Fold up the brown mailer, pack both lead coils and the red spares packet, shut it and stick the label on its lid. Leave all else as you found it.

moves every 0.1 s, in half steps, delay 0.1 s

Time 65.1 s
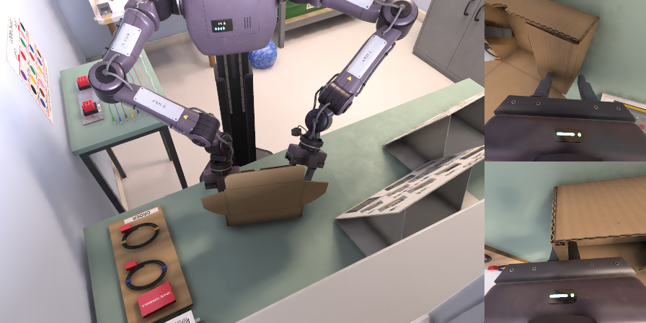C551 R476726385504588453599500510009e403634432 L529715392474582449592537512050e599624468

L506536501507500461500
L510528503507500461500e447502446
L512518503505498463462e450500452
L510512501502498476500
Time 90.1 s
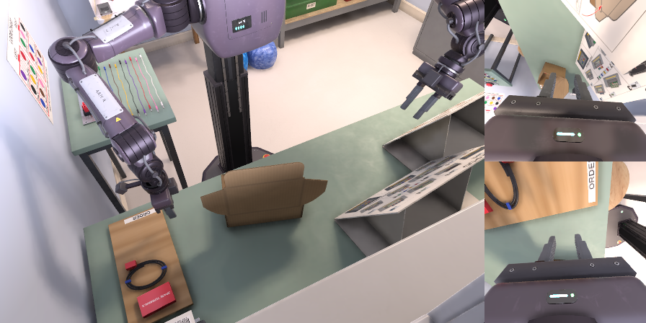C551 R440707373506600502469499595038e391613425 L612667425449581471550501413036e613595515

hold
hold
hold
hold
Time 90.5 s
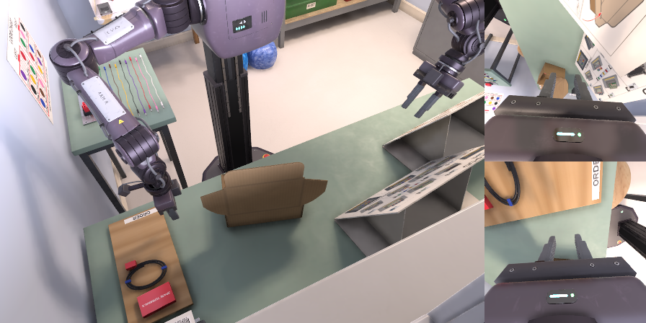C551 R439707373506600503469500595038e391613426 L611667424449581471550501413036e613595514

hold
hold
hold
R477496472
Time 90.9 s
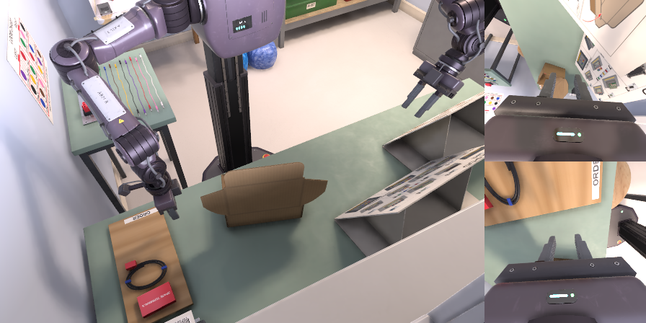C551 R439707373506600503469500595038e391613426 L611667424449581471550501413036e613595514

R457494441498500502500
R452494430
R452496430498498502500
R452506432498498504500
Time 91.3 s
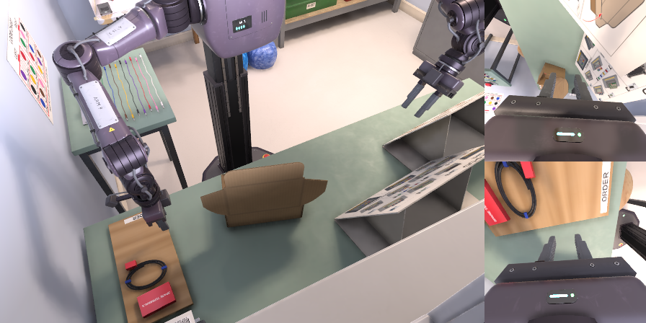C551 R429706358505600502469500595038e396614421 L611667424449581471550501413036e613595514

R454520438
R459536443498500502500
R466544451496498502500
R480530474
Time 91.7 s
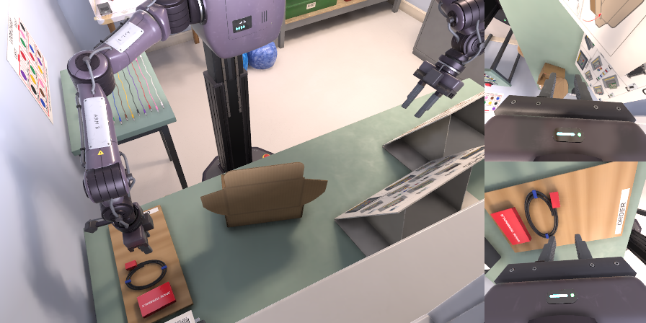C551 R420714344504600501468500595038e409618413 L611667424449581471550501413036e613595514

R494508495498500502500
hold
hold
hold
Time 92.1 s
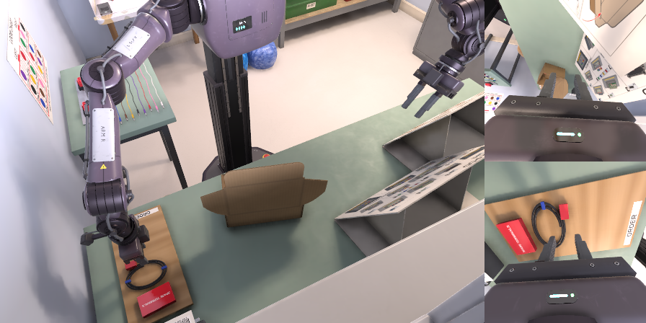C551 R419715343503600501467500595038e410619412 L611667424449581471550501413036e613595514

hold
R498516498500504500500
R495532494500508500500
R498536496500510500500
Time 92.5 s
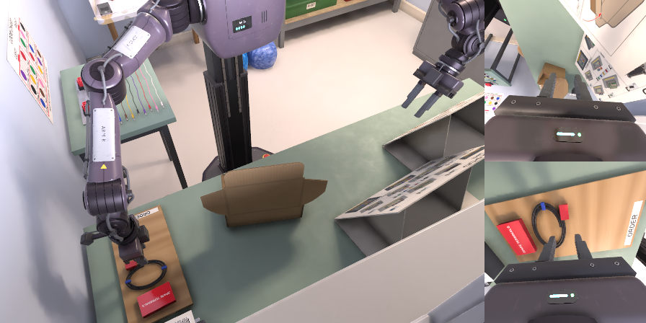C551 R419719342503600501470500596038e414621411 L611667424449581471550501413036e613595514

R500534500500510500500
R500530504
R500524504
R500512504
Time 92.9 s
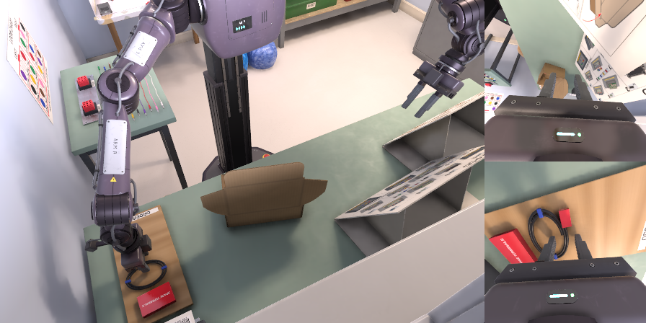C551 R419726341503600501475500597038e420626410 L611667424449581471550501413036e613595514

R501502506
R501502506500500502469
hold
hold
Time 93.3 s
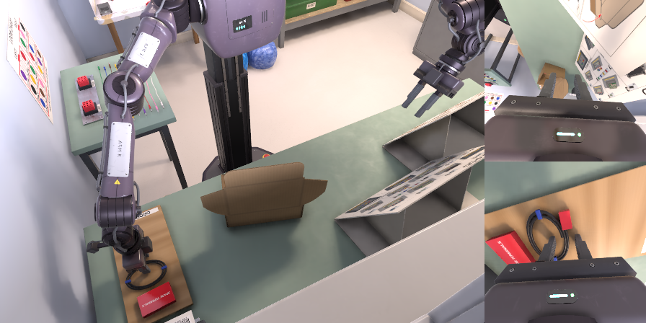C551 R419726341502600501475500597038e421627410 L611667424449581471550501413036e613595514

hold
hold
hold
hold
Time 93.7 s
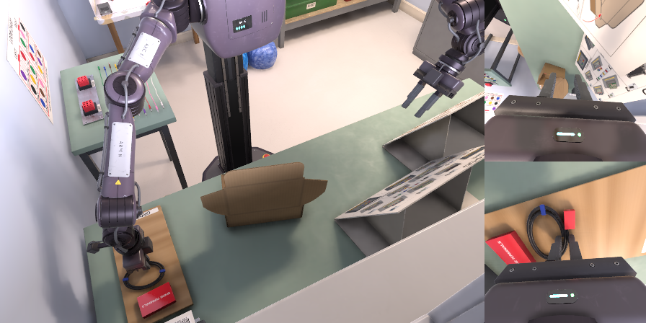C551 R419726341502600501475500597013e421627410 L611667424449581471550501413036e613595514

hold
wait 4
R501458510
R502420518
R509418539500502498500
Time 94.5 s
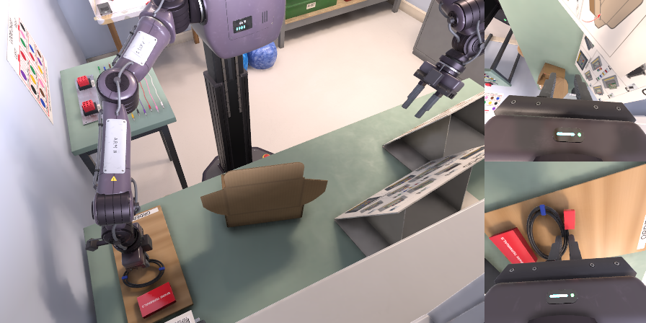C551 R419718342502600501475500597013e413621411 L611667424449581471550501413036e613595514

R520440565500504498500
R527458582500506498500
R532472592500506498500
R534480595502504498500
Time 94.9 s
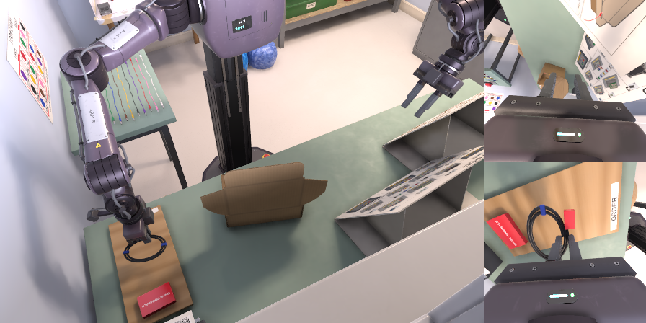C551 R425708361503600500479501598013e394615423 L611667424449581471550501413036e613595514

R536480595502504498500
R534480597502506500500
R533480598502506500500
R536482595502504498500
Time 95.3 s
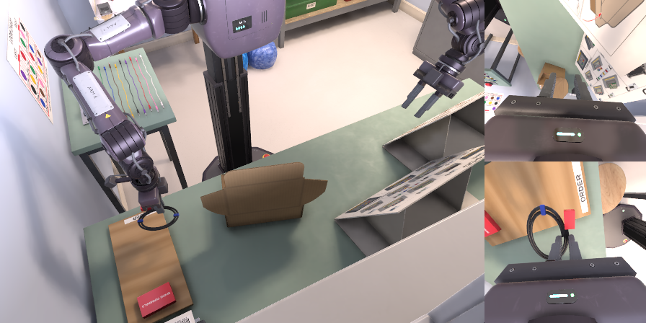C551 R432704382503600500483500599013e384612433 L611667424449581471550501413036e613595514

R540482591500504498500
R557486573500506498500
R579490551502506498500
R593496530502504500500
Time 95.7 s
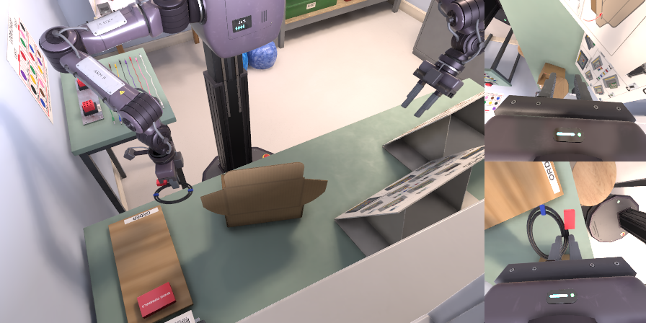C551 R447701396504600500487500599013e383612435 L611667425449581471550501413036e612595514

R600498515502504500500e554512433
R599498510502506498500e564508432
R599498510500506498500
R597498512
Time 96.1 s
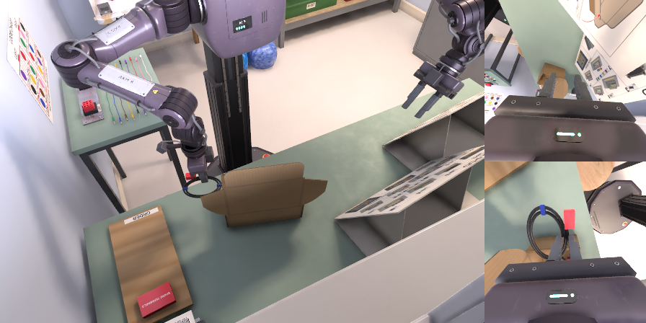C551 R466701398505600501491499600013e396614421 L611667424449581471550501413036e613595514

R599498512500502498500e585498440
R599502510e594486444
R597504506e594482452
R578530497e585500465
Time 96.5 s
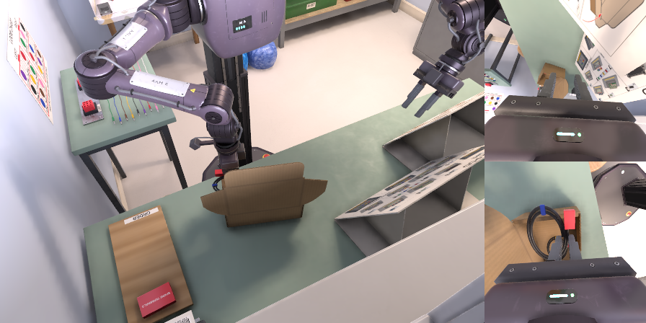C551 R488702399505600501492499600013e415612410 L612667424449581471550501413036e613595514

R553560485e572518476
R526582478e551536488
R508588473e532550497
R498574482
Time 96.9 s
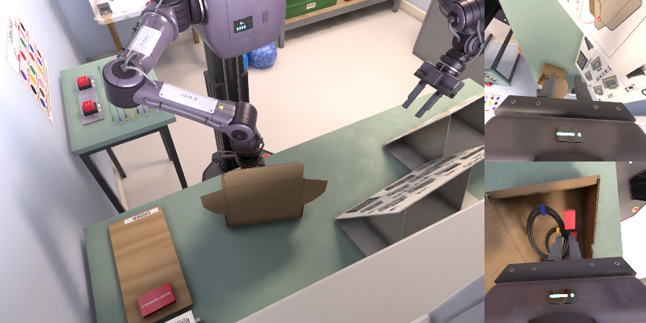C551 R497721394505600501492499600013e427619407 L612667424449581471550501413036e613594514

R494550495
R494528501498500500500
R498516502498500500512
R498508502
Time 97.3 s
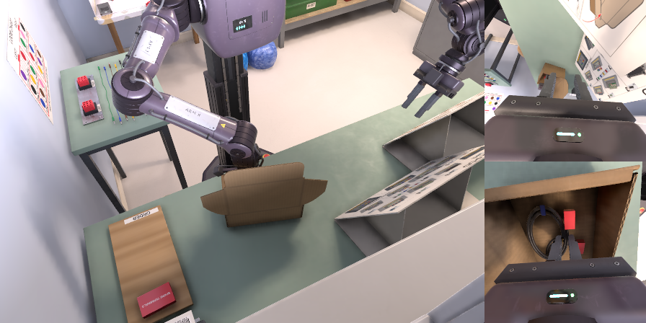C551 R497727394505600500492500600013e428623407 L612667424449581471550501413036e613594514

hold
hold
hold
hold
hold
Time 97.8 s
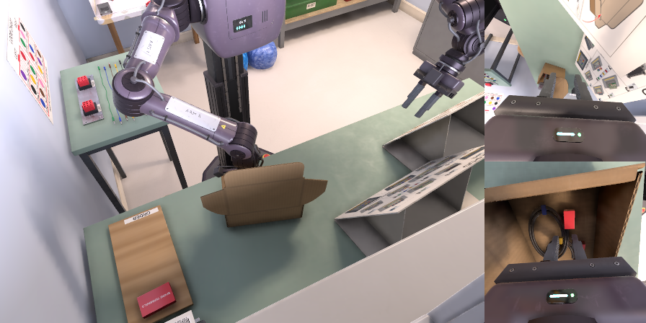C551 R496727394505600500492500600025e428623407 L612667424449581471550501413036e613594514

hold
R498500500
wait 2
R497452506
R493406509
R476396506
R456410502
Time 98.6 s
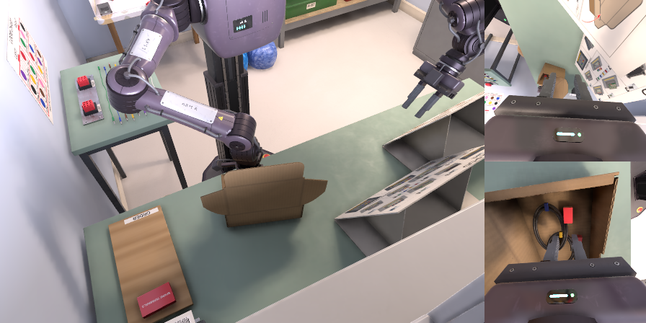C551 R494712395505600500492500600025e422617408 L612667424448581471550501413036e613594514

R427440494e439466519
R402472486500502500540
R392492481498514496540
R392498481495528490540
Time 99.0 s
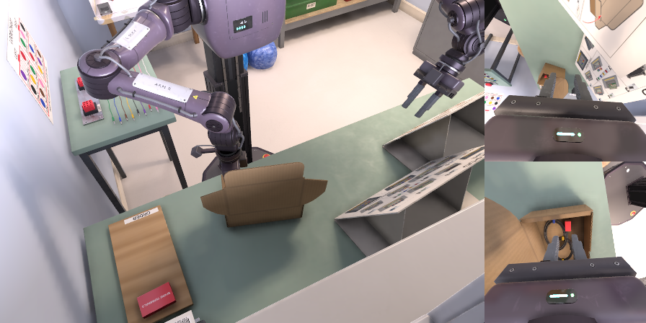C551 R475703392507600499497501600025e404612416 L612667424448581471550501413036e613595514

R392500483493532487540
R394498481493534487540
R397498475493534489540
R404498462493532489540
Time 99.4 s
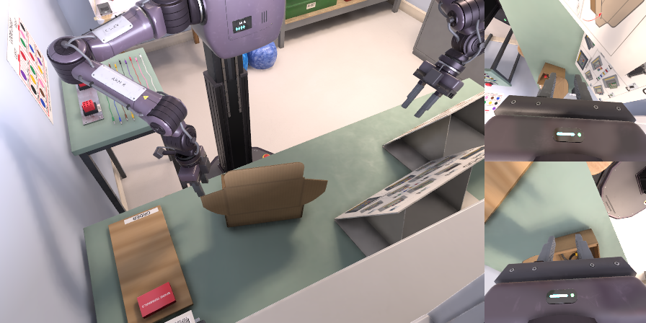C551 R454703388515599492520505598055e384612434 L611667424449581471550501413036e613595514

R422500438493534489540
R445500416493534489534
R466498403493534487500
R479498397493534487500
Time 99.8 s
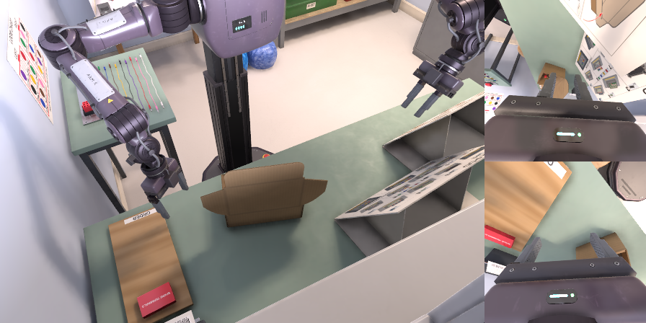C551 R438703369521596481548507588110e381611438 L611667424449581471550501413036e612595514

R485498397493532489500
R485498397491532489500
R485498397491534489500e536502455
R485498397491534489500
